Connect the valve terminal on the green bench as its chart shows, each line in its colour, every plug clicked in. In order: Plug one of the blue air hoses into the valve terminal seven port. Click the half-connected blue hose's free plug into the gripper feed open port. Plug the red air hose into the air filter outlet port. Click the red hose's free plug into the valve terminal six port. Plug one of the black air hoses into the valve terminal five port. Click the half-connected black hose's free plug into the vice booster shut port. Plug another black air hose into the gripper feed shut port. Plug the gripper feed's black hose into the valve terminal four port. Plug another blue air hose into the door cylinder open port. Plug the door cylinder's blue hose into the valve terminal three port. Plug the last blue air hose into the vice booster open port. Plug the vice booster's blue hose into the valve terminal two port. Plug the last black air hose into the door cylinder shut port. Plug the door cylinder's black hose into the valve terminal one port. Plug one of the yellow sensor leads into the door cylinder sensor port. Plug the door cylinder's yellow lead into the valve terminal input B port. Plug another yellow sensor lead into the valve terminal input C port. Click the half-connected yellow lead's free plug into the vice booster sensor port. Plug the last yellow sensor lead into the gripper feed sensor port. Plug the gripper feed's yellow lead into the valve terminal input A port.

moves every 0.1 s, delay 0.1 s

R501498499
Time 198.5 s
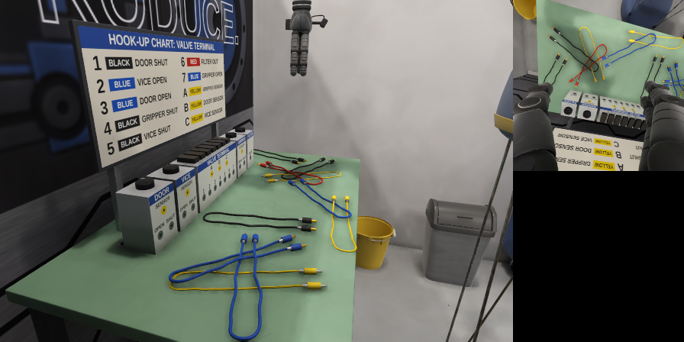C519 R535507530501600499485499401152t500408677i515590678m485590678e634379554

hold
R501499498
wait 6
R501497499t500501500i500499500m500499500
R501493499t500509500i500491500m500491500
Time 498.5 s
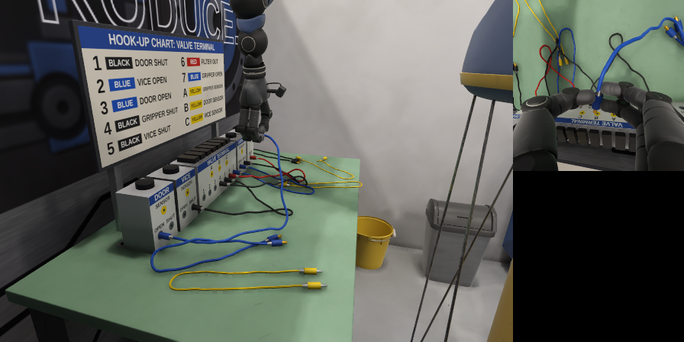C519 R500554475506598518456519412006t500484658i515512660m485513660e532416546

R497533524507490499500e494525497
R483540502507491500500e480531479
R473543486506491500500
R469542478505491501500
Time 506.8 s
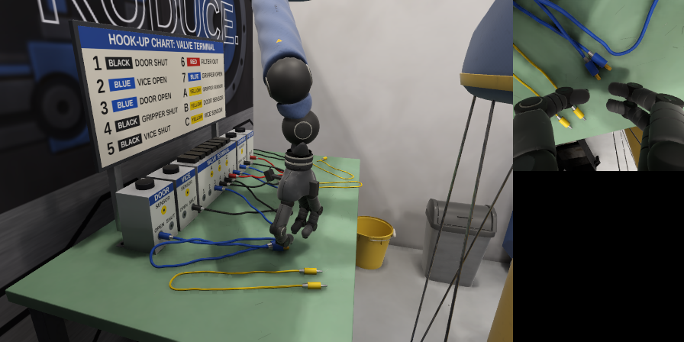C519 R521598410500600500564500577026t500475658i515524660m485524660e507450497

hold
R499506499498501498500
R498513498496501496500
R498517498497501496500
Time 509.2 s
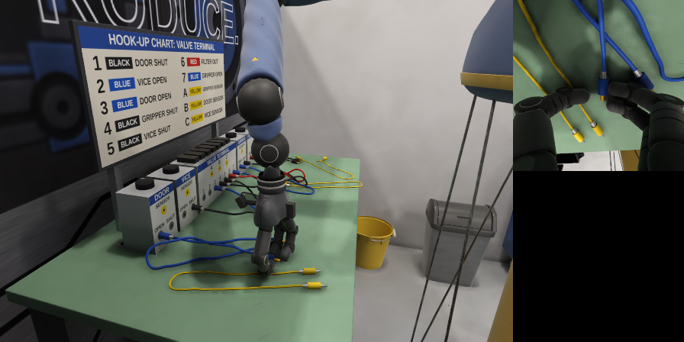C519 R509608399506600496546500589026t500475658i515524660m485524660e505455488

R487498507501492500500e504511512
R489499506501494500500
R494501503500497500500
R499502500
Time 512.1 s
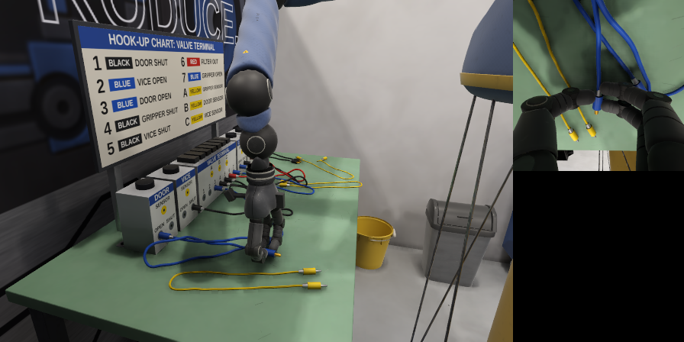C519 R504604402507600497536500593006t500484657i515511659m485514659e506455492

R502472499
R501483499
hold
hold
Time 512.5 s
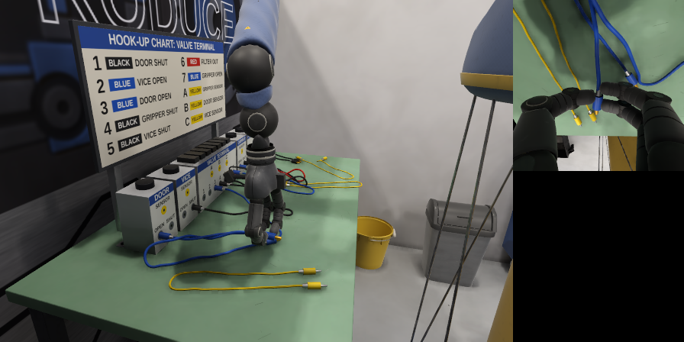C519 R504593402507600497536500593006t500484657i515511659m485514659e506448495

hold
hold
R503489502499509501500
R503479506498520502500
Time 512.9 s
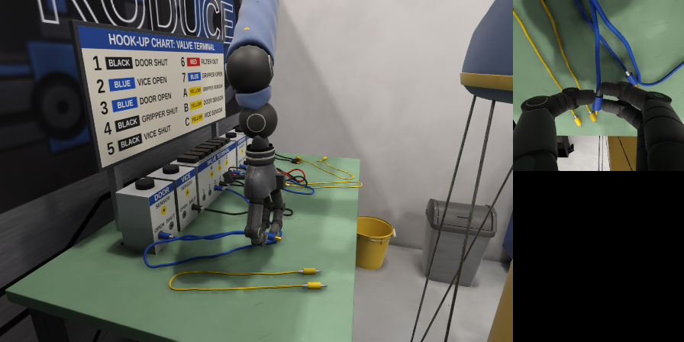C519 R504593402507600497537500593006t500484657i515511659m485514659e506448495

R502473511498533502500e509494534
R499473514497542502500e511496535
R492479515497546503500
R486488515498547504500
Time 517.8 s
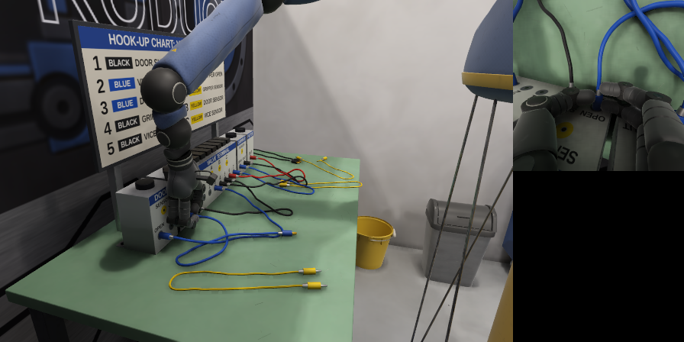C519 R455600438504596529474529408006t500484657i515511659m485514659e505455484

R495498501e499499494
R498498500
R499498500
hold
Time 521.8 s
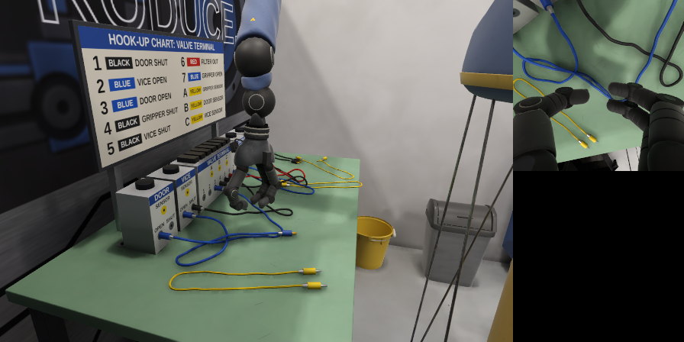C519 R497588430494600493567509574027t500475658i515524660m485525660e511423511

R526500497504453498500e502521511
R529502497504454499500e507543527
R531505499504456500500e509551528
R529509498504462501500e508550520
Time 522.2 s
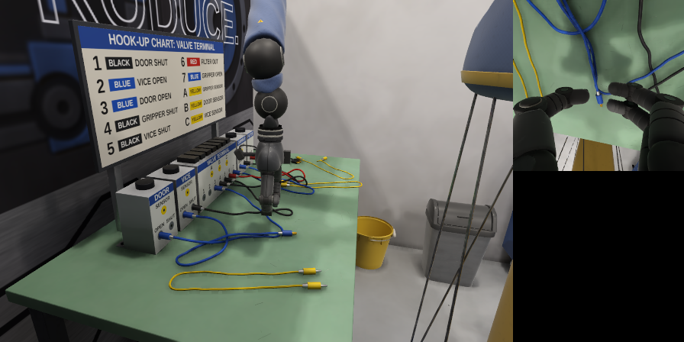C519 R508589430500600497505503600027t500475658i515524660m485525660e512429513

R524513497503474501500e505540507
R515514497502486500500
R509518497
R504514498500499500500
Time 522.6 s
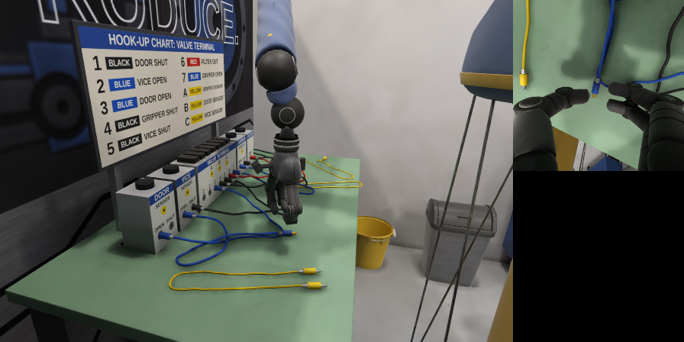C519 R517595429500600500471500596027t500475658i515524660m485525660e513445517

R502506500
hold
hold
hold
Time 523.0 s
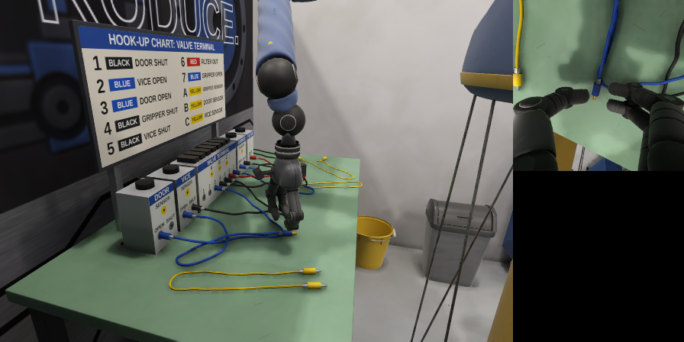C519 R517598429500600500471500596027t500475658i515524660m485525660e514448517

R500506497
R498514496e503520501
R498519497e507530508
R499519499e507528506
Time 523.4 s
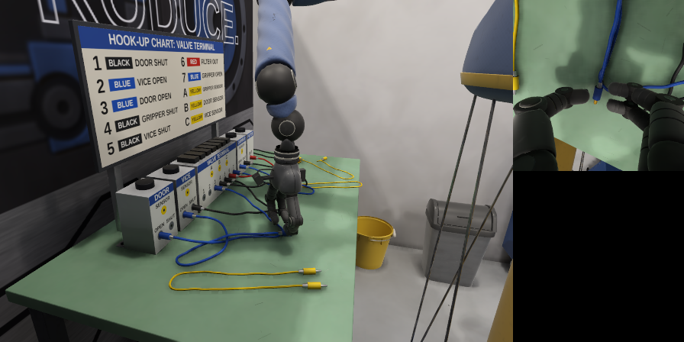C519 R516602428500600500471500596027t500475658i515524660m485525660e514451516

R500515500
R501511499
R501504498500501501500
hold
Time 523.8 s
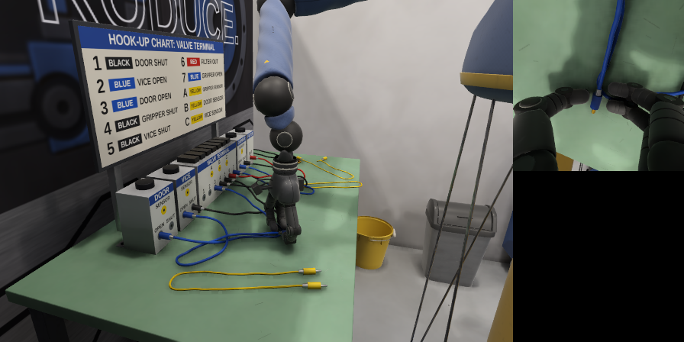C519 R516607429500600500471500596027t500475658i515524660m485524658e515459517

hold
Rm500499503
Rt500504500i500496500m500502502
Ri500495500
Rt500504500i500495500
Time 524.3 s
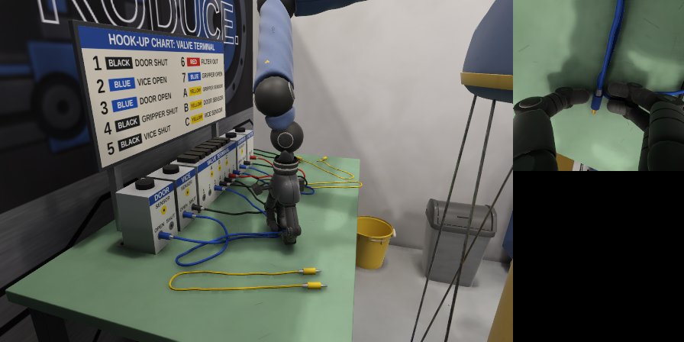C519 R516607428500600501472499596027t500475658i515524660m485525658e515459517

Rt500503500i500495500
Rt500503500i500495500m500502502
R501502499i500495500
Rt500503500i500495500m500502502
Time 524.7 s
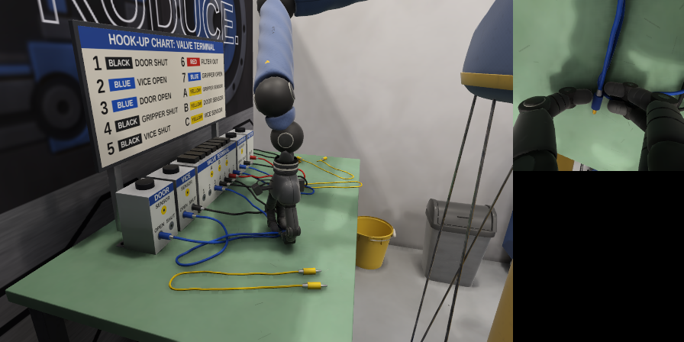C519 R516608428500600501472499596020t500479658i515518660m485525658e515459516

Rt500503500i500495500
Rt500498500i500495500
Rt500502498i500497498m500499501
Rt500511493i500491494m500492499
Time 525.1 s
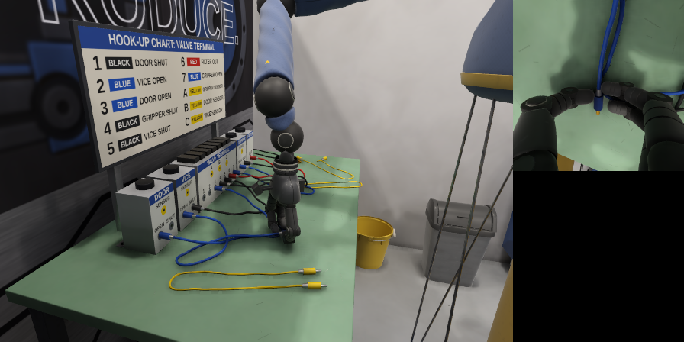C519 R516608428500600500472499596015t500482659i515513661m485526658e515459516

Rt500519488i500485490m500486495
Rt500519488i500484490m500484495
R502497498t500515491i500485491m500485495
R502491498i500485492
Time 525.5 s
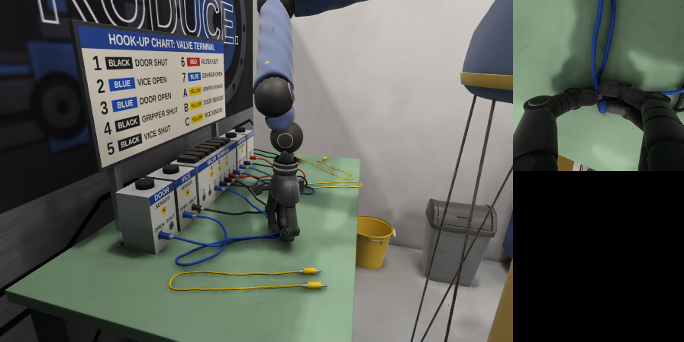C519 R516608429500600500472500596005t500488654i515509658m485523656e515459517

R501480498t500514492m500486495
R501470498t500512494i500488494m500489496
R501467499t500511495i500489495m500490497
R502472499t500513493i500486493m500488495
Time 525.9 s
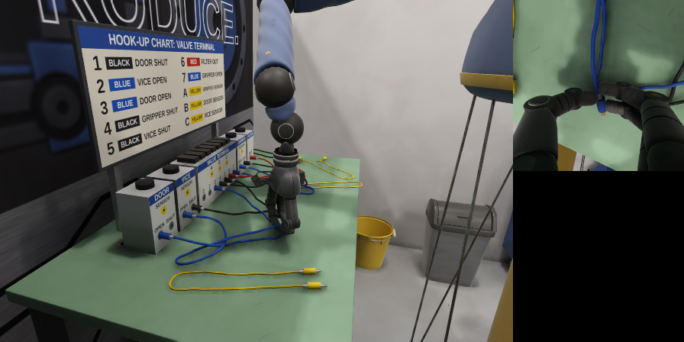C519 R516601428500600500472500596004t500488655i515508659m485521658e515455519

R500483499t500516491i500484491m500485494
R501494499
Rt500513493i500487492m500488495
Ri500487493
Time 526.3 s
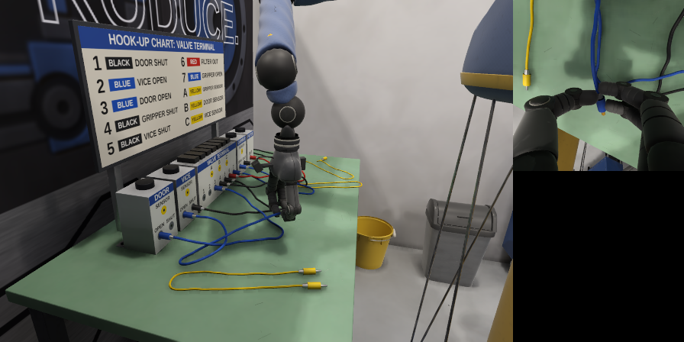C519 R516593428500600500472500596004t500488656i515508660m485521659e515450520

hold
hold
R496500499498500507500
R490502498496500514500e507504515
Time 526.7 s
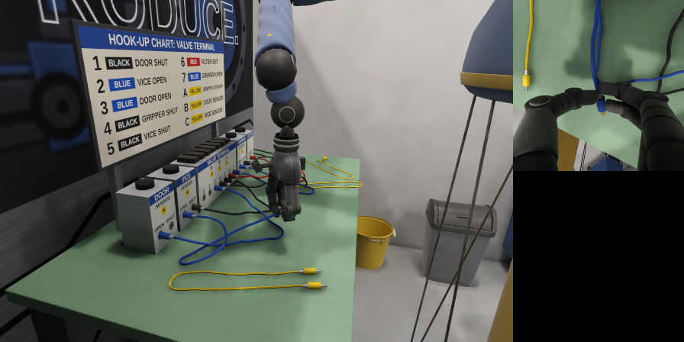C519 R516593428500600500472500596004t500488657i515508660m485521659e515450520

R486504498494500520500t500514491i500485491m500487494e511510520
R485504497493499524500t500516490i500484490m500485493e515517524
R487503498494500522500t500518488i500482489m500484492e516520525
R490501498495500516500t500519488m500483492e514515521
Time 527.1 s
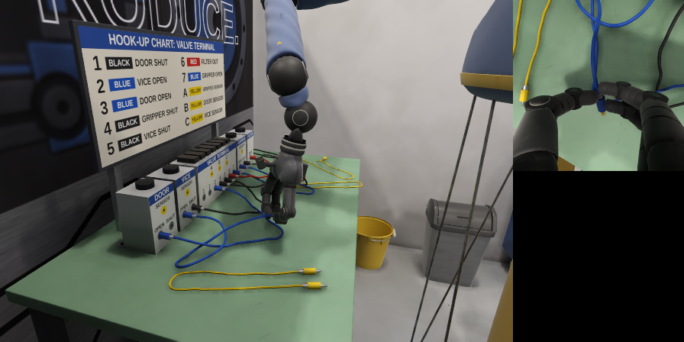C519 R511595427479598494472500596004t500488657i515508660m485521659e519454526

R494499498498500504500e506504508
R497497498502500492500
R498494497505500482500t500519487i500481488
R499494497507500477500t500517489i500483490m500484493
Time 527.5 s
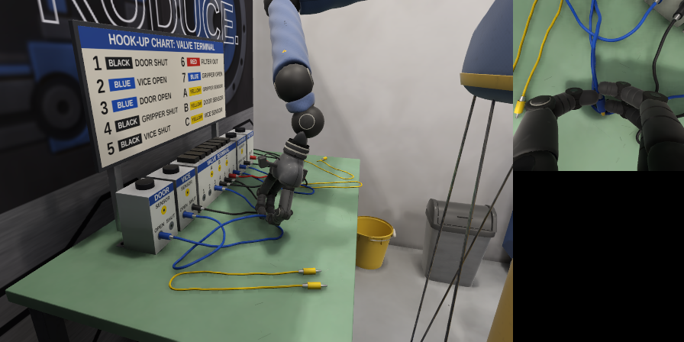C519 R506595427468594490472500596003t500489657i515508660m485521659e520455528

R499494498507500478500t500519487i500481488m500482491
R500494499506500482500
R501496500504500489500
hold
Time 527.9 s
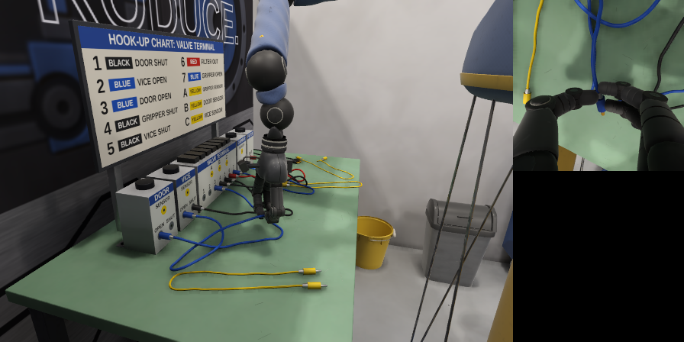C519 R506594427496600498472501596003t500489657i515508660m485521659e515450520

Rt500518488i500482489m500484492
Rt500515491i500485491m500486494
Rt500513492i500486492m500488495
hold
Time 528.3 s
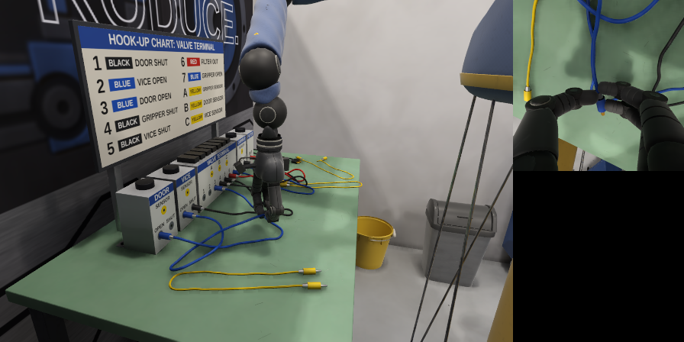C519 R506593427500600500472500596003t500489657i515508661m485521659e514449518

R500499498
hold
R501498498
hold
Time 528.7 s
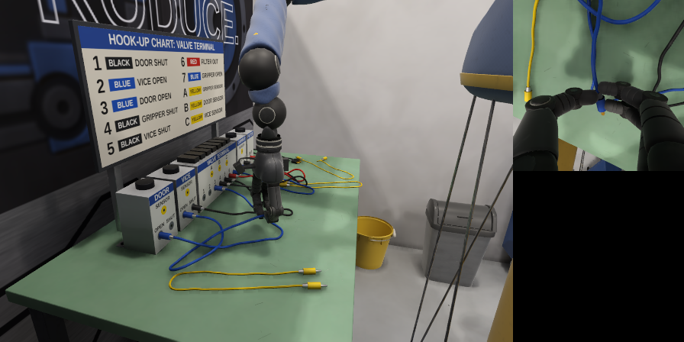C519 R506594427500600500472500596003t500488657i515508661m485521660e514449518

hold
R501499499
R506497497500501500500
R514494493500502500500
R524492488500510501500
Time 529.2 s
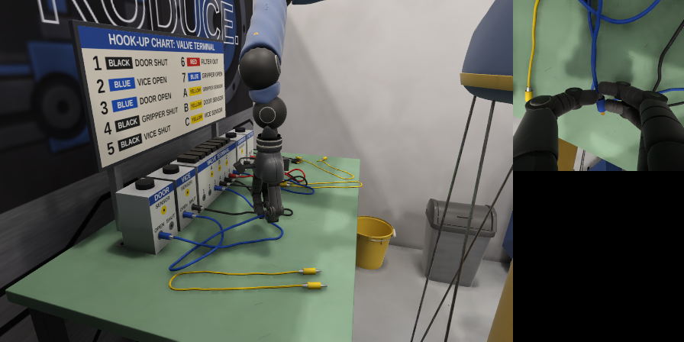C519 R507593426500600500472500596003t500488657i515508661m485521660e514449517

R532493484500524500500e498507492
R536501482500535500500t500515491i500485491m500486494
R536513482500541500500t500517489i500483489m500485492
R530524486500536500500t500519487i500482488m500483491
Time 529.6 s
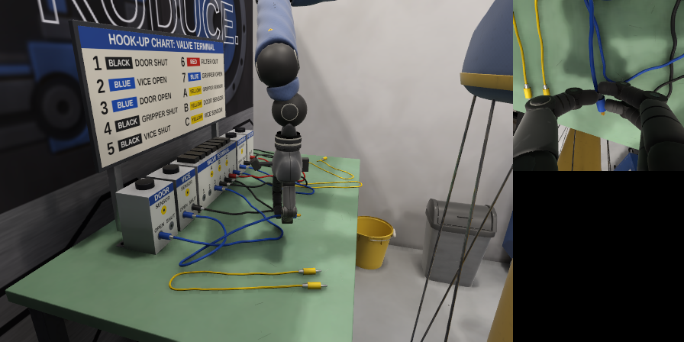C519 R518591420500600500502500600003t500488657i515508661m485521660e513452514

R520528491500523500500i500481488m500482491
R512527495500512500500
R506523497
R502515498
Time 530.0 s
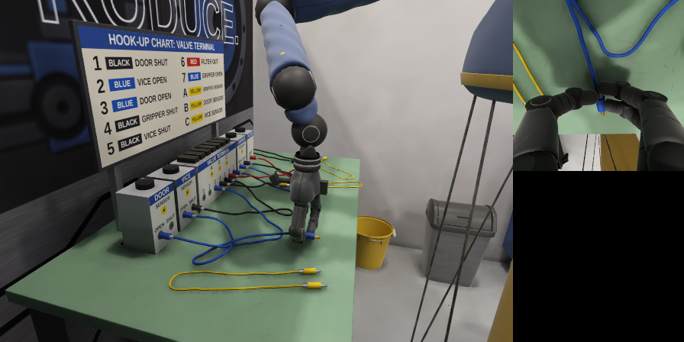C519 R527603416500600500539500592003t500489657i515508661m485520660e514466511

R501506499i500482488m500483491
Rt500516490i500485490m500486493
Rt500514491i500486491m500487494
hold
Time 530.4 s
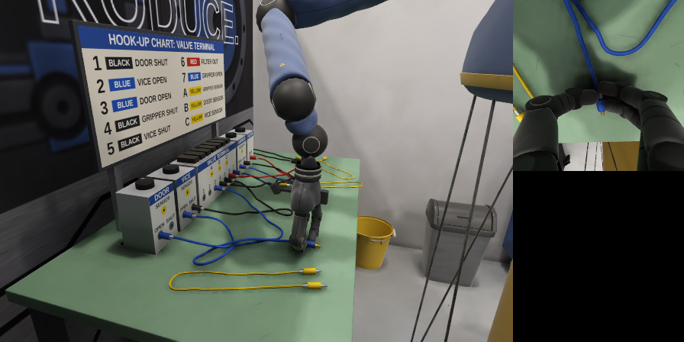C519 R528607416500600500540500592003t500488658i515508661m485520660e515469510

hold
R501499499i500486492m500488494
Rt500508495i500493495m500491496
Rt500496499i500506498m500498499
Rt500487501i500515499m500503500
Rt500486501i500517499m500504500
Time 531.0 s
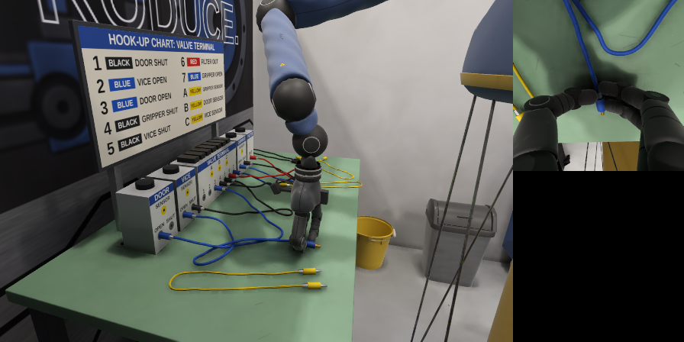C519 R528607416500600500540500592007t500486657i515510660m485520660e515469510

Rt500488502i500513501m500505501
Rt500496501i500505501
Rm500501500
Rt500501500
hold
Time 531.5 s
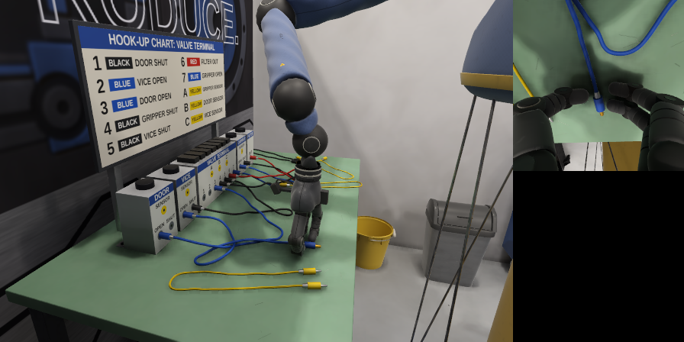C519 R528607416500600500540500592028t500474659i515524660m485524660e515469510

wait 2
R502490499
R502481499500499500500e498487502
R501479499500492500500e497483503
R503482498500484500500e496482501
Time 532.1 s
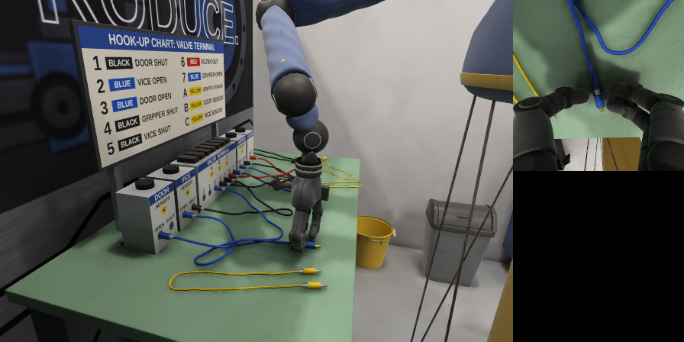C519 R528605416500600500540500592028t500474659i515524660m485524660e514466510

R503482498500477500500e496482497
R504482497501474500500e495482497
R505487496501480500500
R506495496500488500500
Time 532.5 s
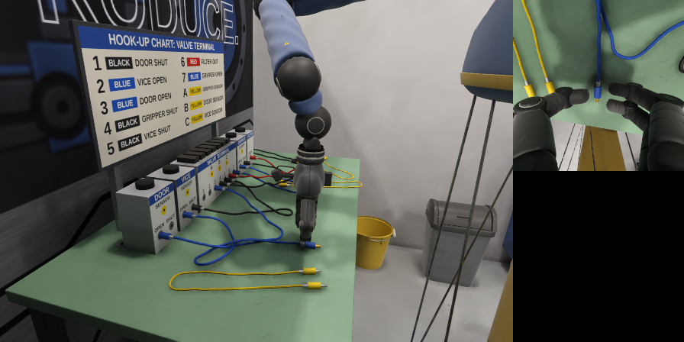C519 R529596416500600500510500599028t500474659i515524660m485524660e512459509

R504504498500495500500
R502509499
R501507499
hold
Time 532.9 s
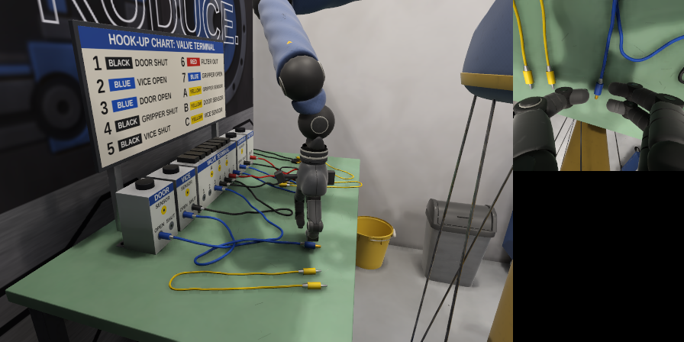C519 R530597415500600500499500600028t500474659i515524660m485524660e512459508

hold
hold
R500507500500500499500
R498514500500500498500
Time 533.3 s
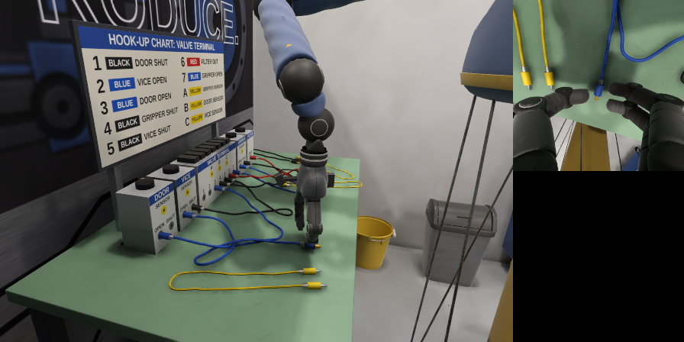C519 R530598415500600500499500600028t500474659i515524660m485524660e512460508

R497519500
R498519499500501499500
R500516499
R501511499
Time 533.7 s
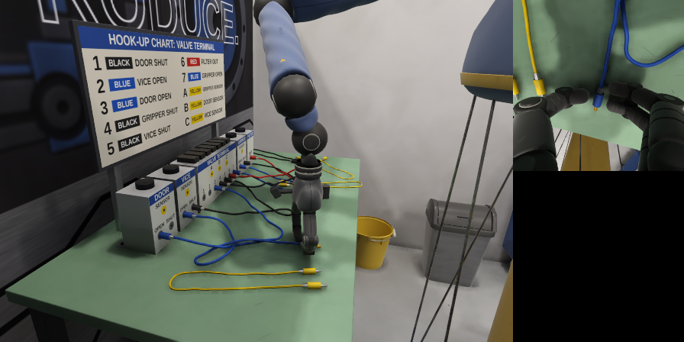C519 R529606415503600500500500600028t500474659i515524660m485524660e513465507

R501504499
hold
hold
Rt500505500i500496500m500495500
hold
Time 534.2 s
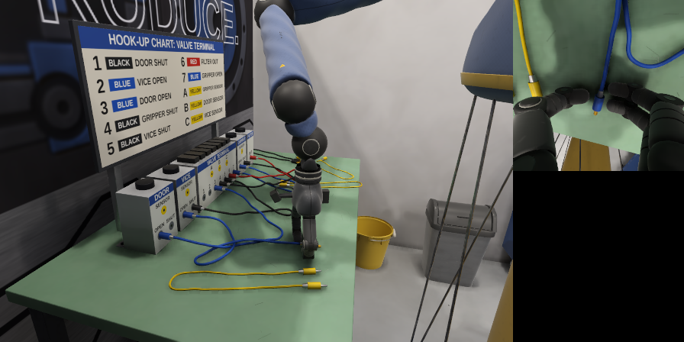C519 R529608415502600500500500600027t500474659i515524660m485524660e513467507

Ri500496500
Rt500503500i500496500m500495500
Ri500496501
Rt500503501i500496501m500496501
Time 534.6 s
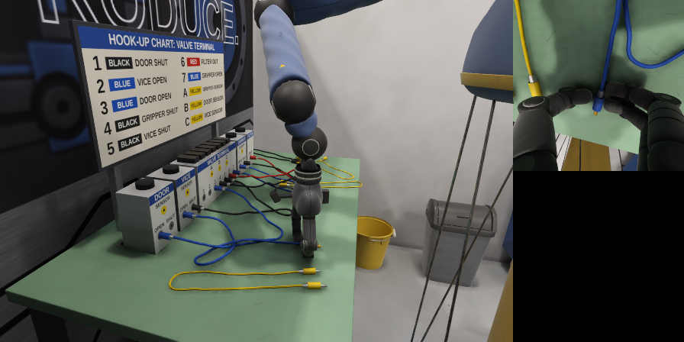C519 R529608415502600500500500600018t500479658i515520659m485519660e513467507

Rt500503501i500496501m500496501
R501501499t500504500i500496500m500495500
Rt500499500i500495500m500500499
Ri500495500m500501500
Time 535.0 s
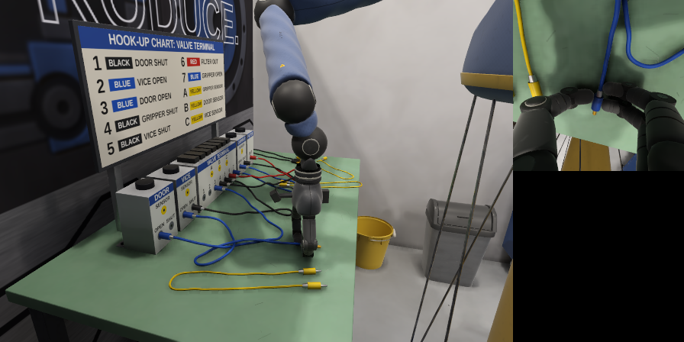C519 R529608415502600500500500600011t500482659i515515660m485515660e513467507

hold
Ri500496500
Ri500496500
Rt500508497i500495498m500494498
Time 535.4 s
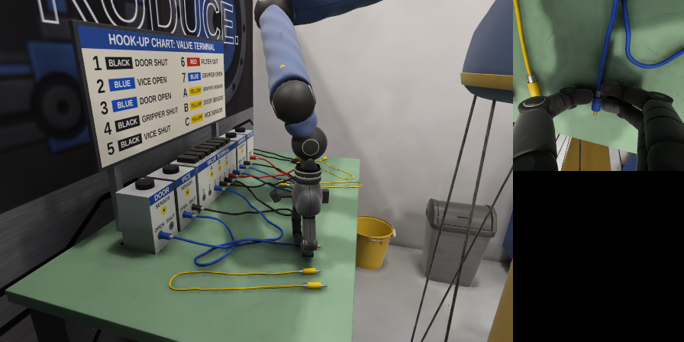C519 R529608415502600500500500600011t500480658i515512660m485515660e513467507

Rt500516492i500489494m500488494
Rt500522486i500484490m500482490
R502498499t500521487i500483491
R502494499
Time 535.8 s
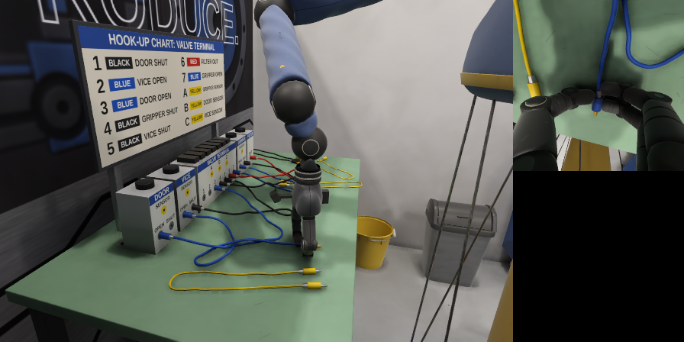C519 R529608415502600500500500600007t500483658i515511659m485514659e513467507

R501485499t500519489i500484492m500484492
R501473499t500516491i500486493m500486493
R501468499t500515492i500487494m500487494e497478503
R501469498t500517490i500485492m500485492e497478503
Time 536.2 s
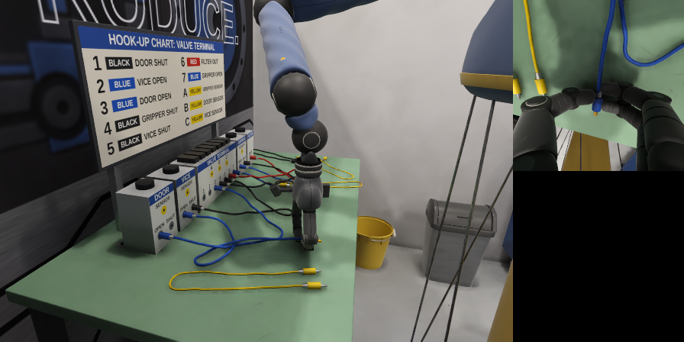C519 R529603415502600500500500600006t500484658i515511660m485514659e513463508

R500477498t500519488i500483490m500483491e498484502
R501488499t500521486i500482489m500481490
hold
Ri500482489
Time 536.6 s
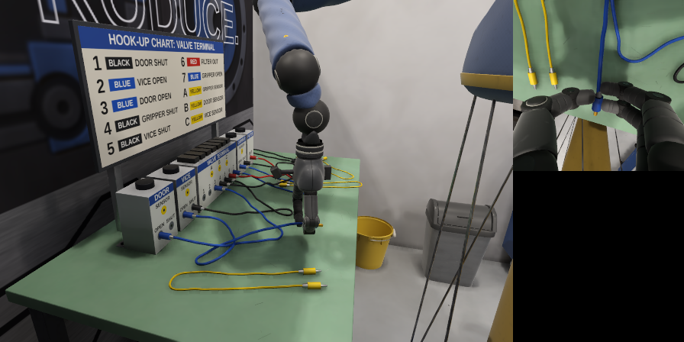C519 R529593415502600500500500600006t500484658i515511660m485514660e511456509

hold
hold
R499490506499508501500
R496482514498517501500
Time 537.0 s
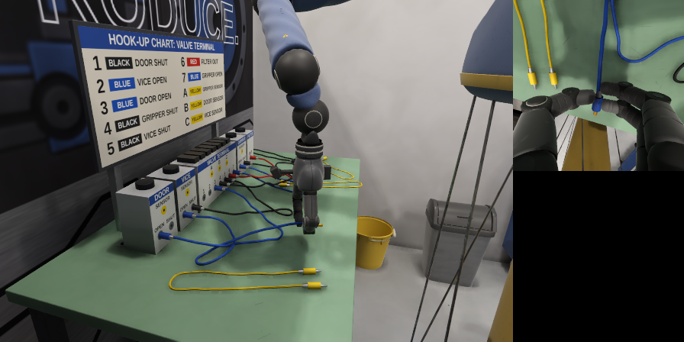C519 R529594415502600500500500600006t500484658i515511660m485514660e511456509

R493474523497529501500
R490472528496540501500
R487473529495546502500e525488552
R485478527496548502500
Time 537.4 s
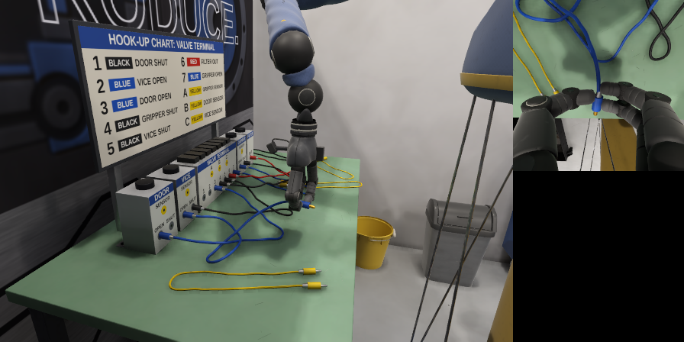C519 R525584424500600495539505592006t500484658i515511660m485514660e518452525

R482487524497548503500
R480496522497547504500
R478501520498547505500e513506519
R478504520499548505500e507505510
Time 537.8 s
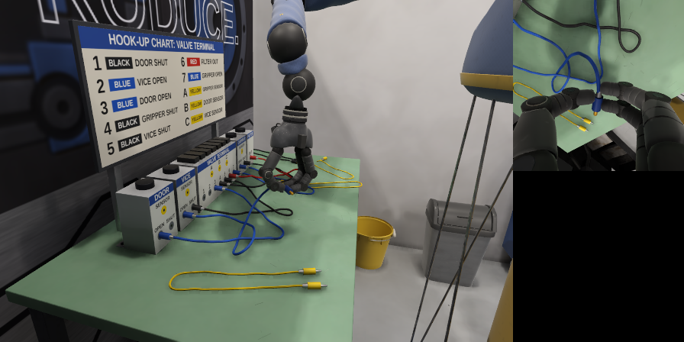C519 R516579436490599493592512537006t500484658i515511660m485514660e527451540

R478505519500549506500e501506500
R478505518501548506500e496505494
R478505518502547505500e492504488
R478505517502546505500
